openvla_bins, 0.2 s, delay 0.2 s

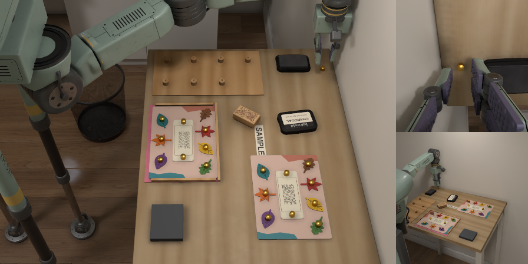R 337 -205 1374, 5 62 79, -100 -1 7, 24. Base. Camera 1016, 0 -61 -79

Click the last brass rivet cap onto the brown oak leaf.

129 128 129 128 128 128 51 128 128 128
